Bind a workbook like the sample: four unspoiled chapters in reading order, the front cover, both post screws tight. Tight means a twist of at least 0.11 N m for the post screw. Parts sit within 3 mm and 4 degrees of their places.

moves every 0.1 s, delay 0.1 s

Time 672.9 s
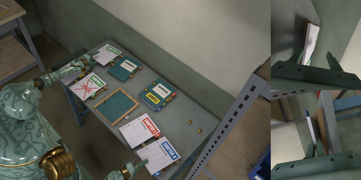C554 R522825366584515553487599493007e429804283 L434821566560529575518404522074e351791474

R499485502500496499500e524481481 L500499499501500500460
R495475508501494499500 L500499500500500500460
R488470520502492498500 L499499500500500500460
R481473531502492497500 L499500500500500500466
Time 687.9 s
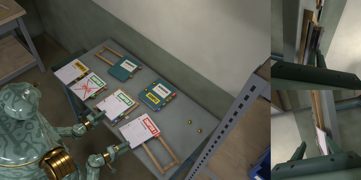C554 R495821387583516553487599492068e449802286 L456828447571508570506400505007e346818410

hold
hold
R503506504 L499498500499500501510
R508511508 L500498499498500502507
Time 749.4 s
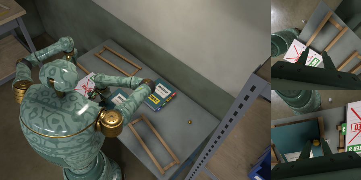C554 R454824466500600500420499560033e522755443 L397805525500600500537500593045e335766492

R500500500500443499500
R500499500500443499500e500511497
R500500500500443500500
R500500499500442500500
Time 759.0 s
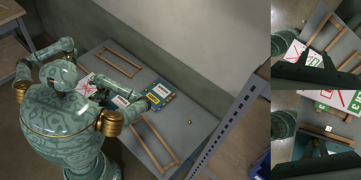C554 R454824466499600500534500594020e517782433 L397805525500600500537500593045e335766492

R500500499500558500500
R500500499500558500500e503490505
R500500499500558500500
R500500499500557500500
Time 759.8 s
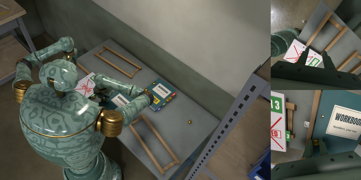C554 R454824466499600500590501457020e520773437 L397805526500600500537500593045e335766492

R500500499500557500500
R500500499500557500500
R500500499500558500500
R500500499500557500500e500492503
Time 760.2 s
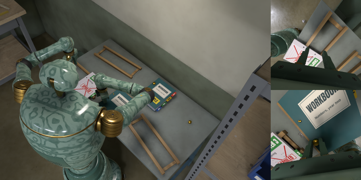C554 R454824466500600500528500404020e521768439 L397805526500600500537500593045e335766492

R500500499500557500500
R500500499500558500500
R500500499500558500500
R500500499500557500500e500491503
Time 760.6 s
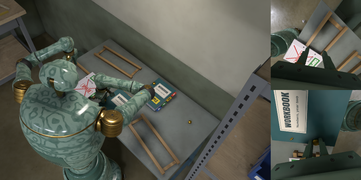C554 R454824466500600500447500415020e521764440 L397805526500600500537500593045e335766492

R500500499500557500500
R500500499500558500500
R500500499500558500500e500493502
R500500499500557500500
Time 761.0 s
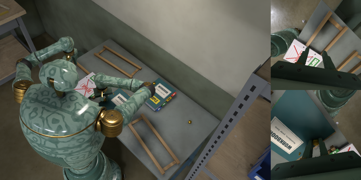C554 R454824466500600500402500482020e522759442 L397805526500600500537500593045e335766492

R500500499500557500500
R500500499500558500500
R500500499501558500500e499492503
R500500499501554500500
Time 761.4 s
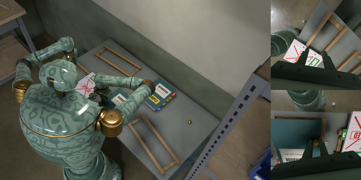C554 R454824466499600500420500561020e521755443 L397805526500600500537500593045e335766492

R500500499500534500500
R500500499500513500500
hold
hold
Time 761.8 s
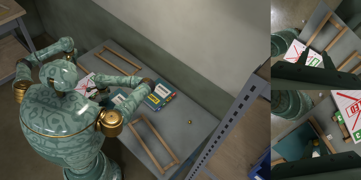C554 R454824466500600500461500592020e521753444 L397805526500600500537500593045e335766492

R500500499500476500513
R500500499500453500500
R500499499500442500500e501512496
R500499500500442500500
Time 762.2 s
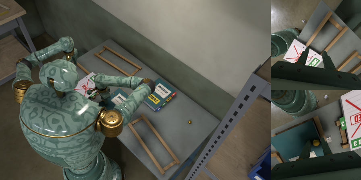C554 R454824466500600500434500575033e521754443 L397805526500600500537500593045e335766492

R500500500500443500500
R500500500500443500500
R500499500500443500500e500511497
R500500500500443499500
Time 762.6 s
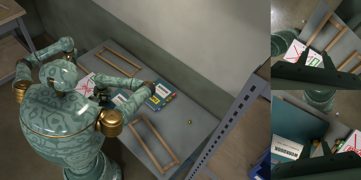C554 R454824466499600500400499501033e522759442 L397805526500600500537500593045e335766492

R500500500500442499500
R500500500500442500500
R500500499500442500500e500511495
R500500499500442500500
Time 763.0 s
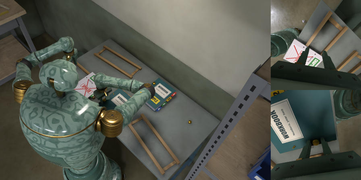C554 R454824466500600500432500427033e521763441 L397805526500600500537500593045e335766492

R500499500500443500500
R500500500500443500500e499511496
R500500500500443500500
R500500499500443500500
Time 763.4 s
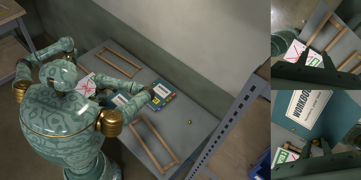C554 R454824466499600500509500400033e521767439 L397805526500600500537500593045e335766492

R500499499500442500500e498511496
R500500500500442500500
R500500500501442500500
R500500500501443500500
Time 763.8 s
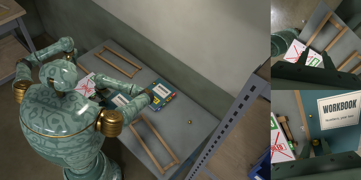C554 R454824466499600499580500440033e520772437 L397805525500600500537500593045e335766492

R500500499500443500500e497512496
R499500500500443500500
R499500500500443500500
R500499500500442500500e496511495
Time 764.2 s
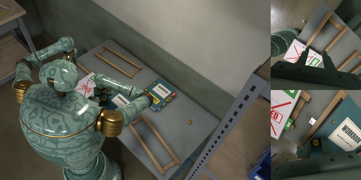C554 R454824466499600500598501519033e519776435 L397806525500600500536500593045e335766492

R500499499500443500500
R500500499500447500500
R500500499500466500500
R500500500500486500500
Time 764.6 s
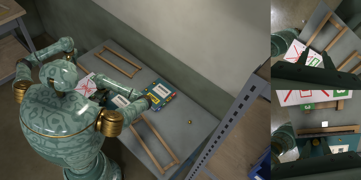C554 R454824466500600500554500584033e518780434 L397805525500600500537500593045e335766492

hold
hold
R500500499500523500467
R500500499500545500500e502494503
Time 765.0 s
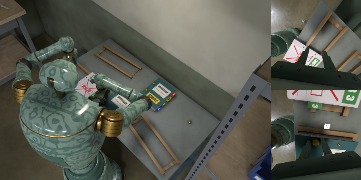C554 R454824466500600500543500590033e518781433 L397805526500600500537500593045e335766492

R500500500500554500500
R500499500500554500500
R500499500501554500500
R500499499501554500500e502491503
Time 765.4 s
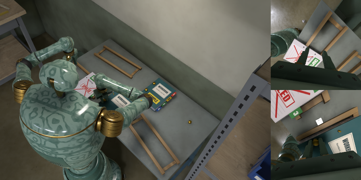C554 R454824466499600500591501541020e519777435 L397805525500600500537500593045e335766492

R500499499500554500500
R500499499500554500500
R500499499500555500500
R500499499500554500500e501492504
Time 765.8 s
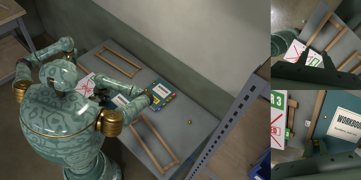C554 R454824466499600500594501465020e520773437 L397805526500600500537500593045e335766492

R500499499500554500500
R500499499500554500500
R500499499500554500500
R500499499500552500500e501492503
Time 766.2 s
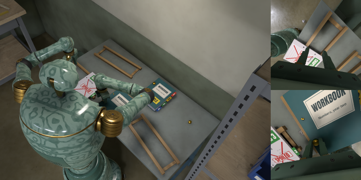C554 R454824466500600500541500409020e521769438 L397805526500600500537500593045e335766492

R500499499500540500500
R500499499500527500500
R500499499500496500500
hold
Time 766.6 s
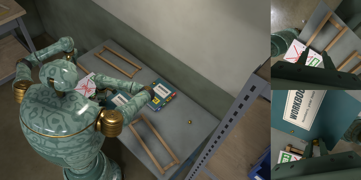C554 R454824466500600500484500401020e521766439 L397805526500600500537500593045e335766492

hold
hold
hold
R500499499500508500500
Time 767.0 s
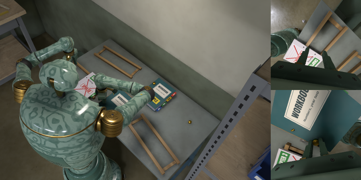C554 R454824466500600500495500400020e521766439 L397805526500600500537500593045e335766492

R500499499500516500500
R500499499500519500500
R500499499500517500500
R500499499500512500500
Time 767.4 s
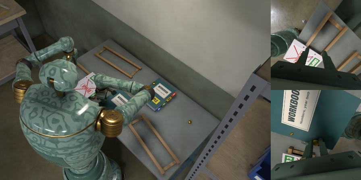C554 R454824466500600500475500403020e521765440 L397805526500600500537500593045e335766492

R500499499500508500500
R500499499500505500500
hold
hold
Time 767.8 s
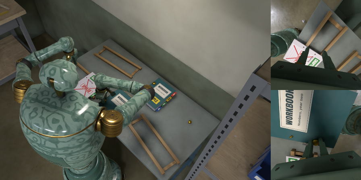C554 R454824466500600500466500406020e521765440 L397805526500600500537500593045e335766492

R500499499500501500520
hold
hold
R500500500
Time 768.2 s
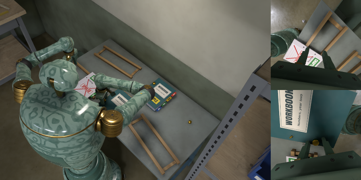C554 R454824466500600500465500406040e521765440 L397805525500600500537500593045e335766492

R500499500
R500494500
R500488499
R501481499e502490502
R503477499
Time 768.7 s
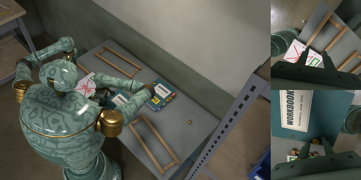C554 R454822466500600500465500406040e522763440 L397805526500600500537500593045e335766492

R513477497500501500500
R525481494500503500500
R539490491500505500500
R549498488500506500500
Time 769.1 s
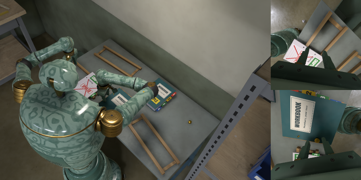C554 R459813465500600500463500407040e527757438 L397806526500600500537500593045e335766492

R553501487500506500500
R554502486499506499500
R553503486499506499500e530500453
R553503486500506499500e525501452
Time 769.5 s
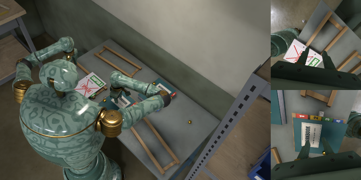C554 R480813460499600500455500411040e542755421 L397805525500600500537500593045e335766492

R554502487500506499500
R554502487499506500500
R553502486499506500500
R553502486500507499500
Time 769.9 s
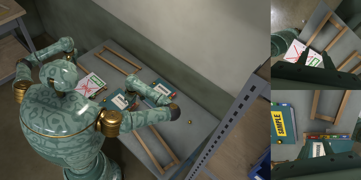C554 R503814455499600500448500415040e552754401 L397805525500600500537500593045e335766492

R553502487500507499500
R553502487500506500500
R553502486500506500500
R553501486500506499500
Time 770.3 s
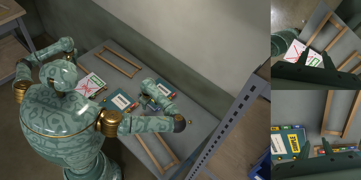C554 R525815449499600500440500420040e555751384 L397805525500600500537500593045e335766492

R551502487500506499500
R548502488500505499500
R541504490500504499500
R533505491500503500500
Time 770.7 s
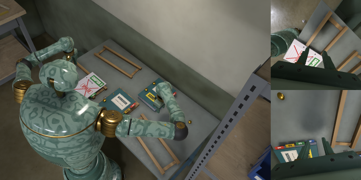C554 R547816444500600500434500425040e555748373 L397805525500600500537500593045e335766492

R529506492500502500500
R527507493
R527508493500501499500
R527508494
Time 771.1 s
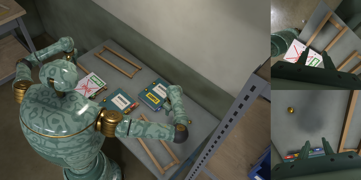C554 R560819441499600500431500427040e555748370 L397805525500600500537500593045e335766492

R527508493500501499500
R527508493500501500500
R527508493500501500500
R527509493
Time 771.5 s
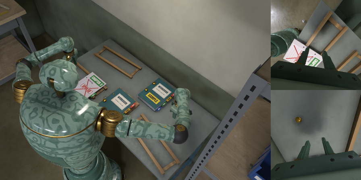C554 R570822439500600500430500428040e555749370 L397805525500600500537500593045e335766492

R526509493500501499500
R526508493
R527508493
R526508493500501500500
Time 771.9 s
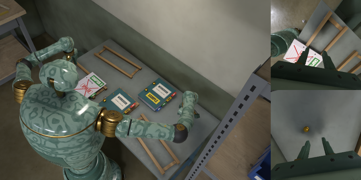C554 R583826436500600500430500429040e555750372 L397805525500600500537500593045e335766492

R523507494
R519505495
R511503497
hold
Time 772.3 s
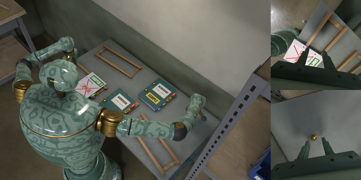C554 R593830434499600500429499430040e555753376 L397805525500600500537500593045e335766492

hold
hold
hold
hold
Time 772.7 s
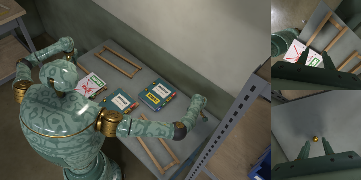C554 R594830433500600500429500430040e555753376 L397805525500600500537500593045e335766492

hold
R499505502
R499511504
R499514504
R500512501e499502505
R500510500e500501505
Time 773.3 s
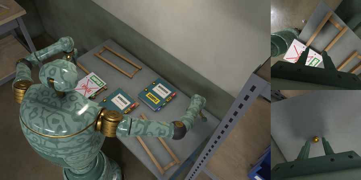C554 R594834435500600500429500430040e555755378 L397805526500600500537500593045e335766492

R500509500
hold
hold
R500499500501500500500
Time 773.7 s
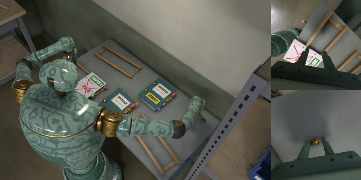C554 R594838435500600500429500430040e554756380 L397805526500600500537500593045e335766492

hold
hold
R500500499500500500460
hold
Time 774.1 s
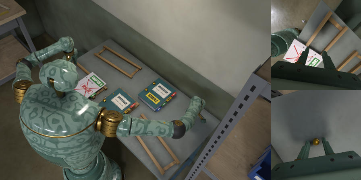C554 R594838435500600500429500430040e554756380 L397805525500600500537500593045e335766492

hold
hold
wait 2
R499488500
R498475501500499500500
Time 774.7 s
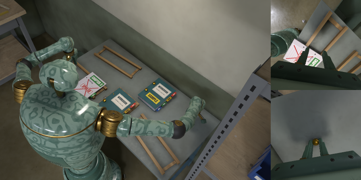C554 R594838435500600500429500430020e554756380 L397805525500600500537500593045e335766492

R494462502500494500500
R487458504500488500500
R478457508500480500500
R470461511499473501500
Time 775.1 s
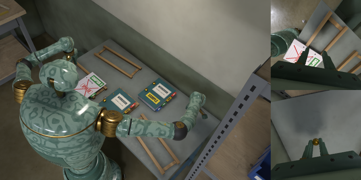C554 R591824436501600501435501424020e555750375 L397805525500600500537500593045e335766492

R462472514499467501500
R456483517499463501500
R452492518500461501500
R449497519500459501500
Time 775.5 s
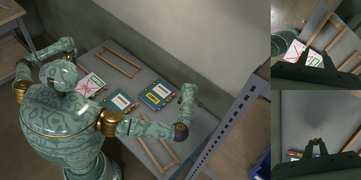C554 R576812441500600500475500403020e555747372 L397805525500600500537500593045e335766492

R448500519500458501500
R447501519500459501500
R448501519499459500500e500505520
R448500519499459500500e499506525
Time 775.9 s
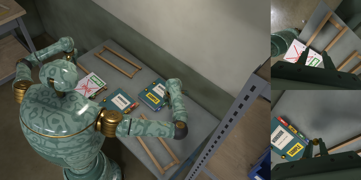C554 R555811449500600500533500406020e555749376 L397805525500600500537500593045e335766492

R448499519500459501500e498507527
R448500519500459501500
R449500519500460501500
R449500519500460501500
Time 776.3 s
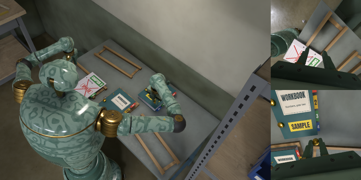C554 R533811457501600500581499441020e555752387 L397805525500600500537500593045e335766492

R448500519500460501500
R448500518500459500500
R448499519500459500500
R449499519500460500500
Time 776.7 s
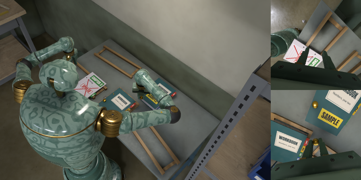C554 R512812464500600500600500496020e550757403 L397805525500600500537500593045e335766492

R448499519500460501500
R449500518500460501500
R451501517500462501500
R456502515500465500500
